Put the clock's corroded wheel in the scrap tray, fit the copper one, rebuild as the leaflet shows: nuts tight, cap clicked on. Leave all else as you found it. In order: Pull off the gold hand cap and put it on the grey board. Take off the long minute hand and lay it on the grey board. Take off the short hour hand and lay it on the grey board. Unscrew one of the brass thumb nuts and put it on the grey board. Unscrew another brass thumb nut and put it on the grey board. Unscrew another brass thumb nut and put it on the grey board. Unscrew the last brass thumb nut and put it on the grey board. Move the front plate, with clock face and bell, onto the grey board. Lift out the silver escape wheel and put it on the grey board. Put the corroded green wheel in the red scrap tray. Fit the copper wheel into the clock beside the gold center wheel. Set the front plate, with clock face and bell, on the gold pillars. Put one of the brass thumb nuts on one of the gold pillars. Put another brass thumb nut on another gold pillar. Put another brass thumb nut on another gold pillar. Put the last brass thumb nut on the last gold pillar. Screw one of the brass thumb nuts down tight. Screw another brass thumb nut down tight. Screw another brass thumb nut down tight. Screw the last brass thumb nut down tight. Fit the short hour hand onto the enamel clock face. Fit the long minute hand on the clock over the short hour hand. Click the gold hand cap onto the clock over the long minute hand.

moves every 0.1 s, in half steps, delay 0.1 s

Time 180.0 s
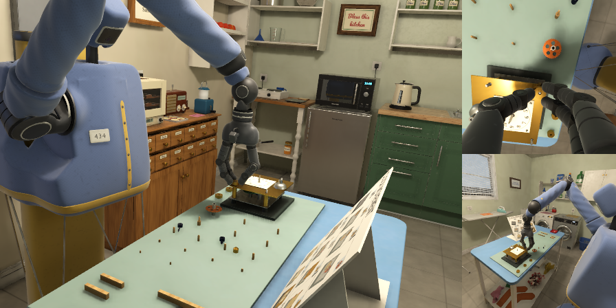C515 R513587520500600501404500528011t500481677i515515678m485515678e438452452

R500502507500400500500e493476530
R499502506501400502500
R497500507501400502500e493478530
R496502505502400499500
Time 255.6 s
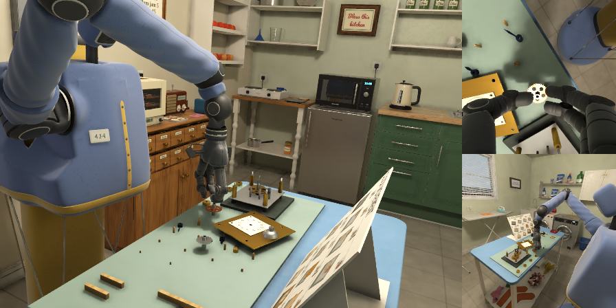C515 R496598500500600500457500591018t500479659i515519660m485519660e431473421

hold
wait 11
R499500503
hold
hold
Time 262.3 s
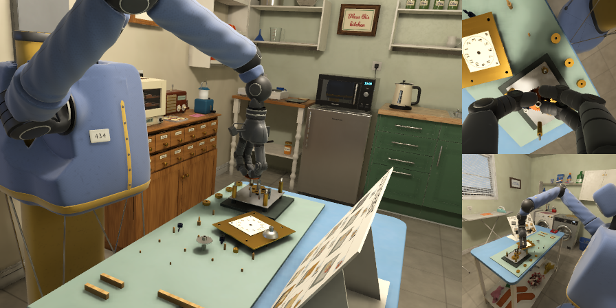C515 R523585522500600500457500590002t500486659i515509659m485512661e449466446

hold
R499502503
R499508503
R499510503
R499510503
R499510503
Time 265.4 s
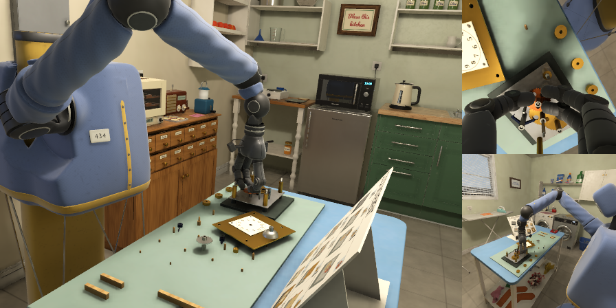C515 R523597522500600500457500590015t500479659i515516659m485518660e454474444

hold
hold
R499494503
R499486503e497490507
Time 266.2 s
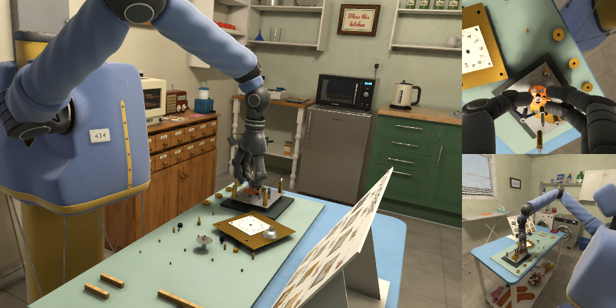C515 R523591521500600500457500590020t500478659i515520660m485521661e451469445

R481460455498494501500
R468468426500492500500e439482448
R458482403500488500500e427488433
R456492393500486500500e426496431
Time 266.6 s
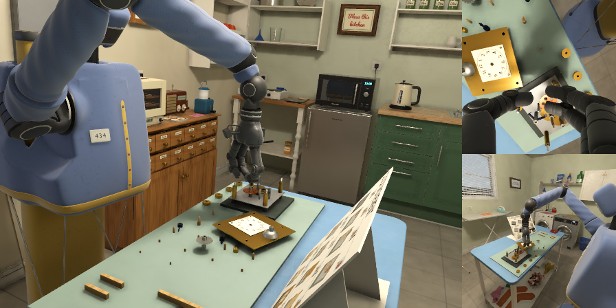C515 R516584506500600500452500588019t500479659i515520660m485520660e438465435

R455502391498482501500e426502431
R453506392498480501500e425504434
R455510391498478501500e425508436
R455512391498478501500e425510441
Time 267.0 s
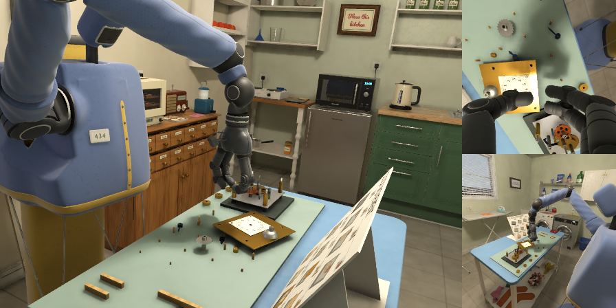C515 R508585485501600500441500581019t500479659i515520660m485520660e425465423

R455516394498480501500e428514446
R457520397498480501500e432518448
R462520410498484501500e442520456
R468520423498488501500e452518464
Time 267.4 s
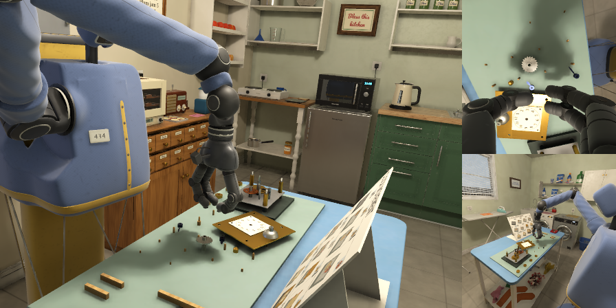C515 R497590459500600501428500570019t500479659i515520660m485520660e405469409

R475520442498490501500e466516472
R483520461e479516478
R490520480497498499500e491516486
R496522493e501516490
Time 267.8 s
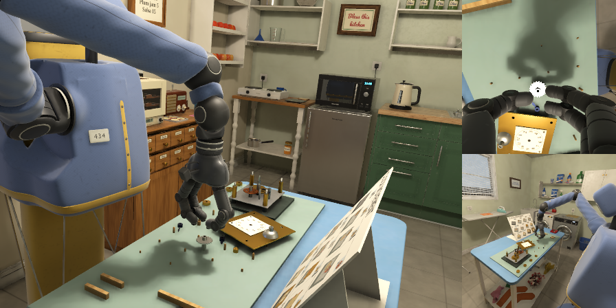C515 R493595449500600500425500566019t500479659i515520660m485520660e400472404

R498518501e506512494
R499506503500500500500
hold
hold
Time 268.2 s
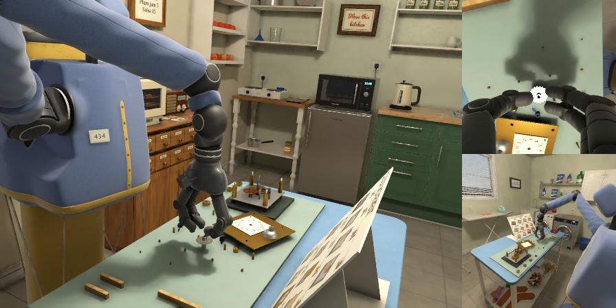C515 R493598448500600500425500566019t500479659i515520660m485520660e400473404

hold
hold
R500502504
R500506504498498501500
R500514504
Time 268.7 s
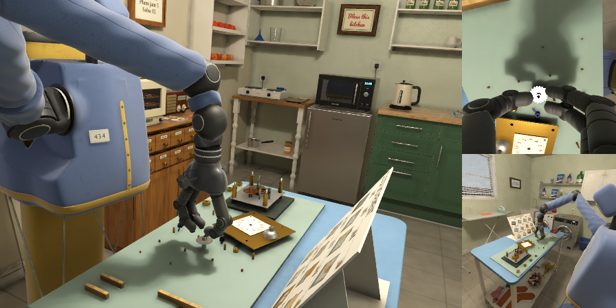C515 R493599449500600500425500566019t500479659i515520660m485520660e401474404

R500522504500500500500
R498522504
R497514502
R499506503
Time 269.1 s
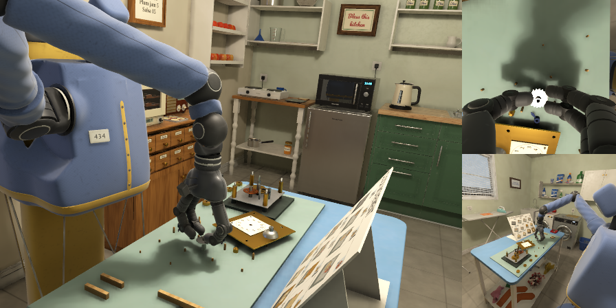C515 R493603449500600500425500566019t500479659i515520660m485520660e403476403

hold
hold
hold
hold
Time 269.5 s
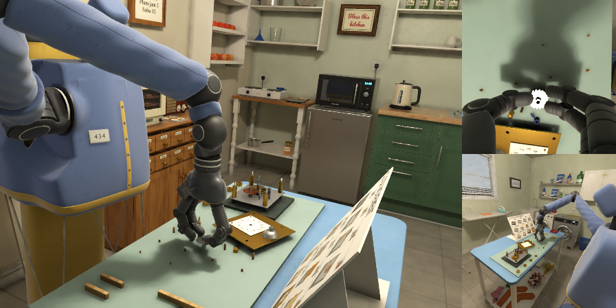C515 R493604449500600500425500566019t500479659i515520660m485520660e403477402

Rt500505500i500495500m500495500
hold
Ri500495500m500495500
Rt500504500i500495500m500494500
Ri500495500m500495500
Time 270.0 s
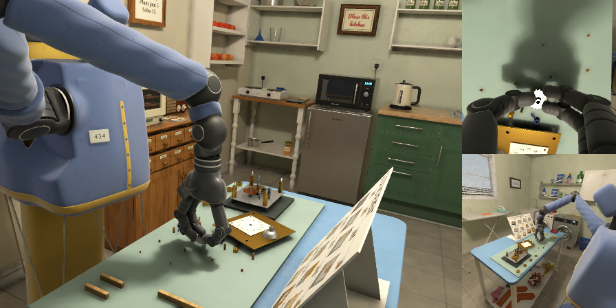C515 R493604449500600500425500566008t500484659i515514660m485514660e403477402

Rt500504500i500495500m500495500
Rt500499500i500495500m500499500
Rt500500499i500500499m500499499
Rt500502498i500500499m500497498
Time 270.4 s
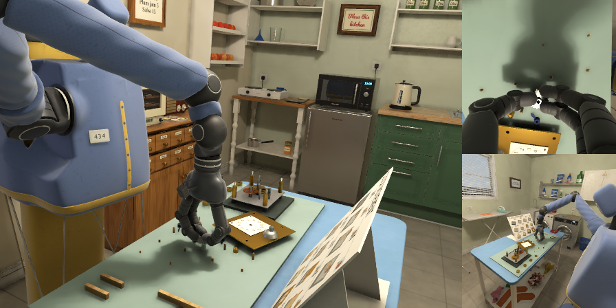C515 R493604449500600500425500566003t500485659i515509660m485512661e403477402

Rt500503498i500500499
R499500503t500503498
R499502503m500497499
Rt500503499i500499500
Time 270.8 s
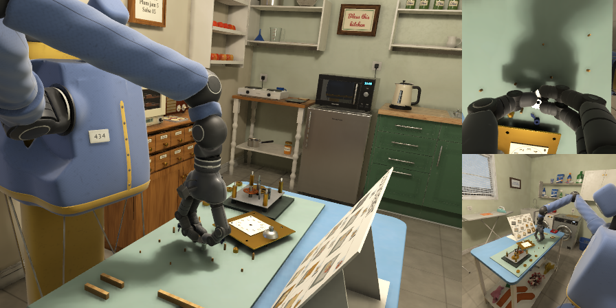C515 R493604449500600500425500566002t500486658i515509659m485512660e403477402

R498498501
hold
R499498503
hold
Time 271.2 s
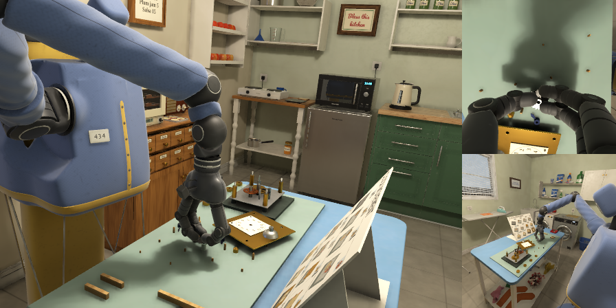C515 R493604449500600500425500566002t500486658i515508659m485512660e403477402

hold
R499492503
R500486504
R508478516i500499500m500495498
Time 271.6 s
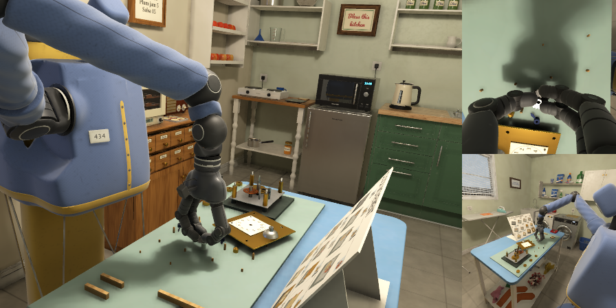C515 R493603449500600500425500566002t500486658i515508659m485512661e403476403

R518472536e522482519
R532466562e543476534
R544464586e561478544
R555464602e572480554
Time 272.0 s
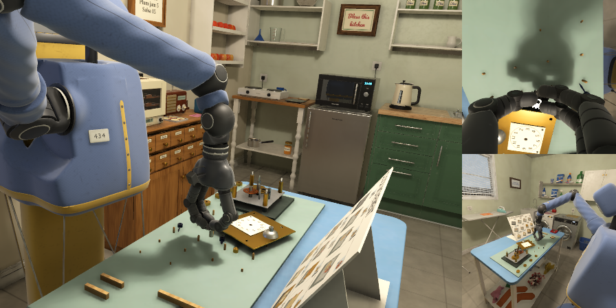C515 R500597461500600500425500566001t500486659i515508659m485512661e411471410

R558464608e578482560
R560466614e579484566
R560468614e578488567
R561472615e578490571
